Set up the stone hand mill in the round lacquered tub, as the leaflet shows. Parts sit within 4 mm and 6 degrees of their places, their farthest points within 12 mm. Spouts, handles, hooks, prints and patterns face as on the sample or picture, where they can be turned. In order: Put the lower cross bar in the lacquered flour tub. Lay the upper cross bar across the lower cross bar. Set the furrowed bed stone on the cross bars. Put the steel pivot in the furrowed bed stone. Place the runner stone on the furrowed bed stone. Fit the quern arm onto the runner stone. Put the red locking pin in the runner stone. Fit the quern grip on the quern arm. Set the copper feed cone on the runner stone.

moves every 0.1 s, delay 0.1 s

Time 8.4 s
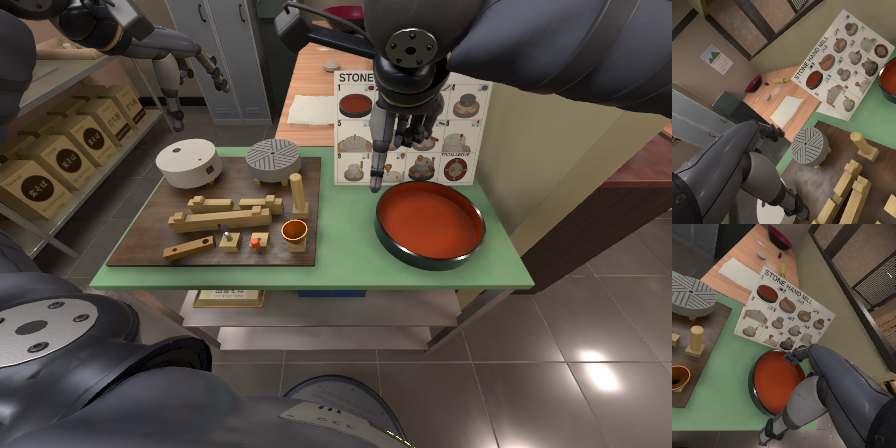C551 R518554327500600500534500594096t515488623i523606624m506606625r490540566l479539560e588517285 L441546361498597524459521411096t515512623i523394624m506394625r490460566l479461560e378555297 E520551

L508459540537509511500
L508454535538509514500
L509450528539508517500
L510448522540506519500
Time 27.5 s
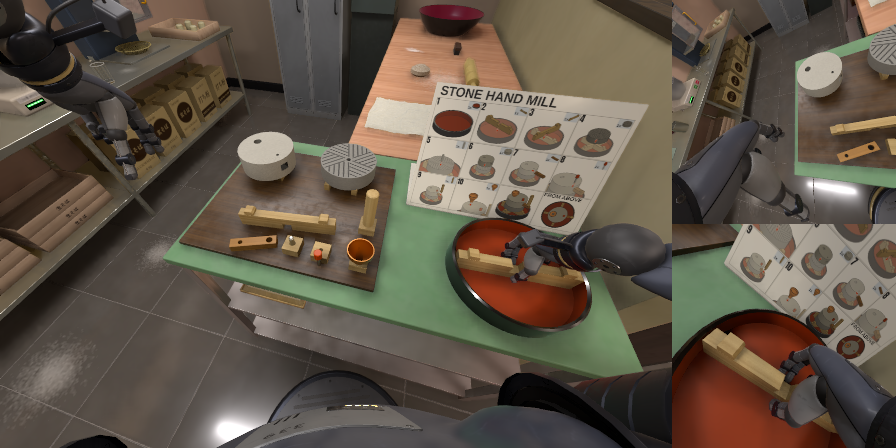C552 R600623316495599487522514597034t516523624i524571625m506571625r490541559l479539554e637551231 L419561335507597475528474407096t515512623i523394624m506394625r490460566l479461560e371532265 E493552

R500482500t499500500r500500502l501500502e499503494
R499469500r500500502e499505492
R495457502t500496500i500504500m500504500r500500502e500504497
R484454508r500500502l500500502e503500515
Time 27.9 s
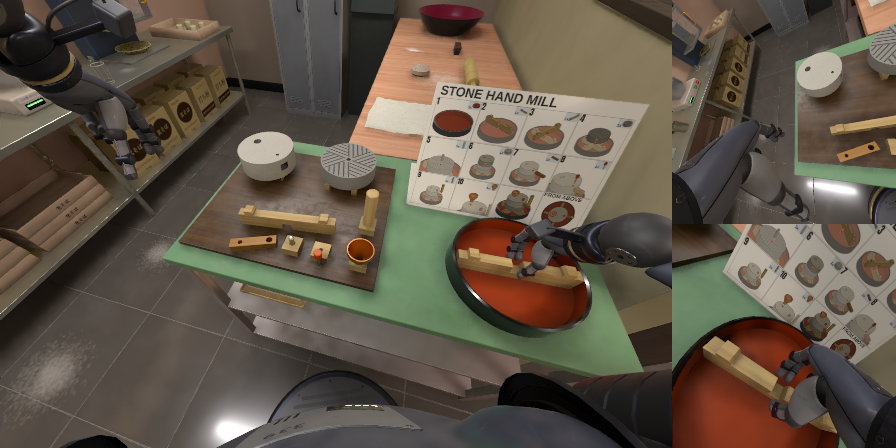C552 R600615316495599487522513597034t515522624i524572625m506572625r490540563l479539557e636552228 L419561335507597475528474408096t515512623i523394624m506394625r490460566l479461560e371532265 E493552

R470457516501499499500r500500502e505498535
R458465522r500500502l500500502e504496554
R452472525t500499500
R448479525501499500500
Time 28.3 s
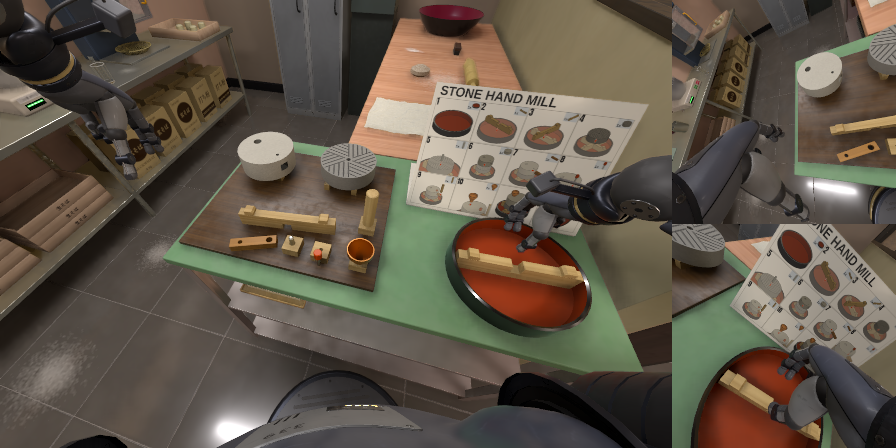C552 R588596322496599489521512597042t515518624i524575625m506575625r490540565l479539559e638552242 L419561335507597475528474407096t515512623i523394624m506394625r490460566l479461560e371532266 E493552

R446485524502499500500
R445489523
R444491522501499500500
R442493521502499499500e465484564
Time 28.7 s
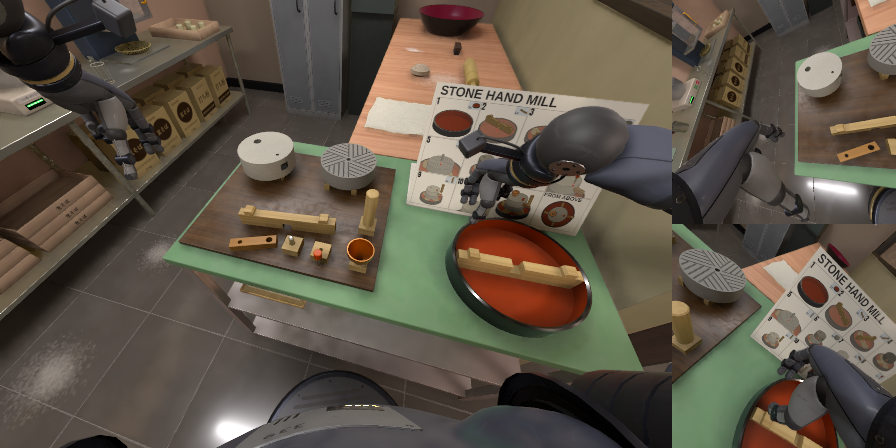C552 R565589333497599490521510597042t515518624i524575625m506575625r490540566l479539560e632546274 L419561335507597475528474407096t515512623i523394624m506394625r490460566l479461560e371532265 E493552

R442495520502499499500
R441497518502499500500
R441500516502499500500
R441502514502499500500
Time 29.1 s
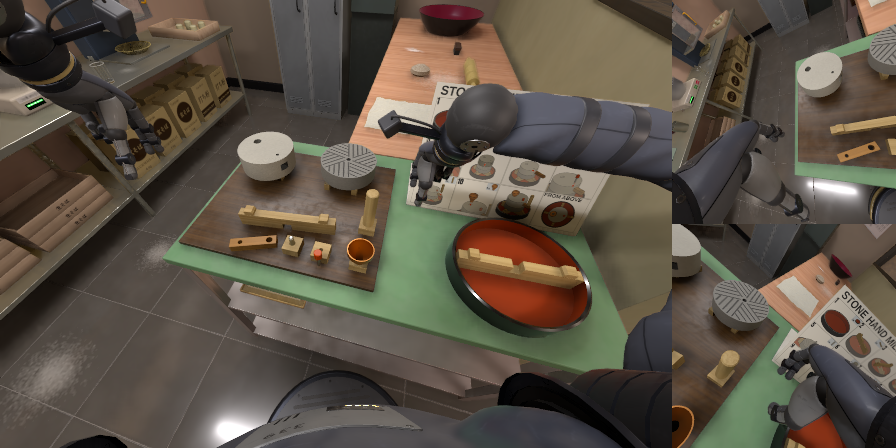C552 R539586342498600493519508598043t515518624i524575625m506576625r490540566l479539560e614541300 L419561335507597475528474407096t515512623i523394624m506394625r490460566l479461560e371532265 E493552

R440503513502499500500
R440505511502498500500
R440508508502498500500
R441510506502499500500
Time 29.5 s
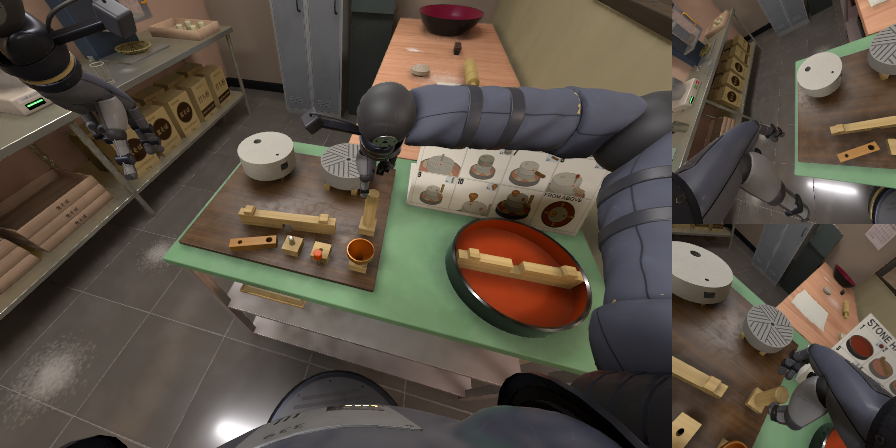C552 R512588348499600495517505598043t515518624i524575625m506576625r490540566l479539560e590539317 L419561335507597475528474407096t515512623i523394624m506394625r490460566l479461560e371532265 E493552

R441512505502499500500
R442517503502499500500
R445521501503499500500
R453526499
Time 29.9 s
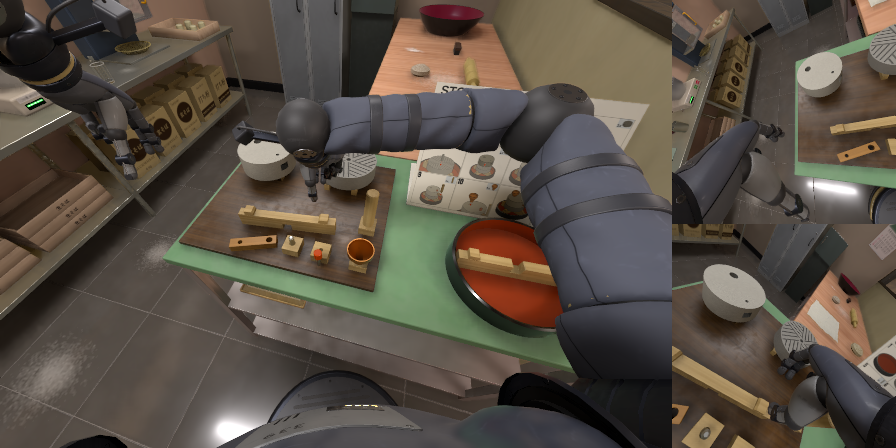C552 R486594351500600497516503599043t515518624i524575625m506576625r490540566l479539560e563542324 L419561335507597475528474407096t515512623i523394624m506394625r490460566l479461560e371532265 E493552

R463529498502499500500
R477525498
R491519499
R498511500
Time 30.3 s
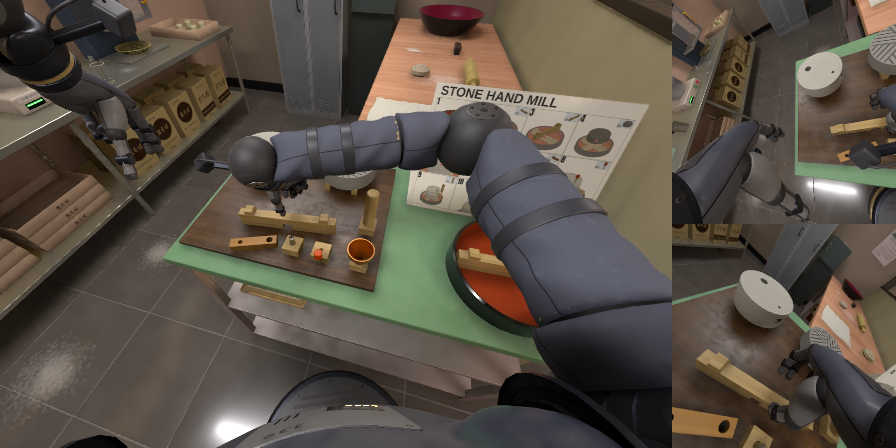C552 R470604350501600500515500599043t515518624i524575625m506576625r490540566l479539560e546547325 L419561335507597475528474407096t515512623i523394624m506394625r490460566l479461560e372532265 E493552

hold
hold
hold
hold
R500504500
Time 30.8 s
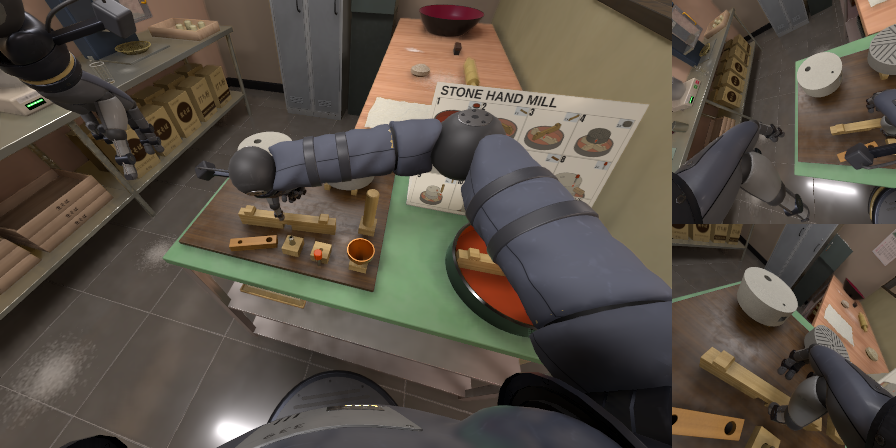C552 R469608350500600500515500599043t515518624i524575625m506576625r490540566l479539560e545549325 L419561335507597475528474407096t515512623i523394624m506394625r490460566l479461560e371532265 E493552

R500509500
R500514500
R500516500t500504500i500496500m500496500
R500515500t500505500i500495500
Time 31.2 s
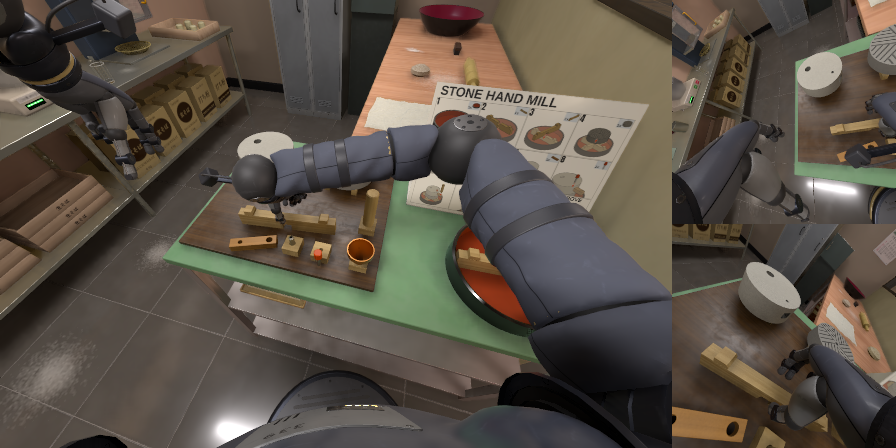C552 R469613350500600500515500599042t515518624i524575625m506575625r490540566l479539560e545551325 L419561335507597475528474407096t515512623i523394624m506394625r490460566l479461560e371532265 E493552

R501511500i500495500m500496500
R501506499t500504500i500495500m500496500
Rt500503500i500495500m500496500
Rt500504500i500495500m500496500
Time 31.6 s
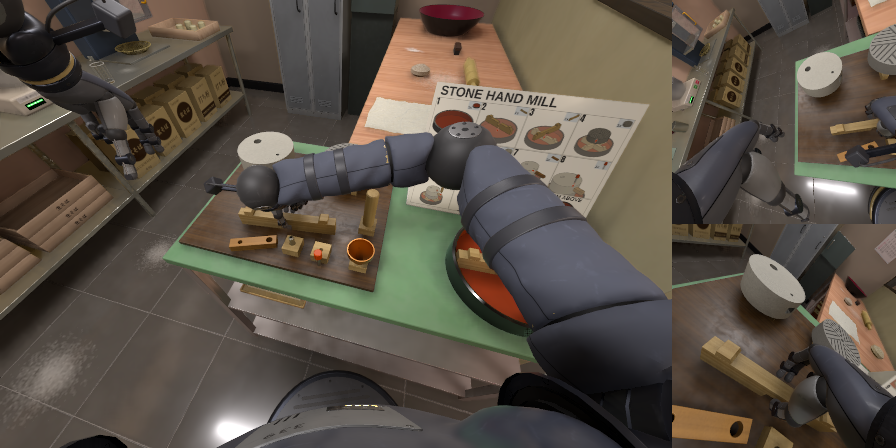C552 R469617350500600500515500599031t515523624i524569625m506570625r490540566l479539560e545554325 L419561335507597475528474407096t515512623i523394624m506394625r490460566l479461560e371532265 E493552

Rt500504500i500495500m500496500
Rt500504500i500495500m500496500
Rt500504500i500495500m500496500
Rt500501500i499499500m500496500
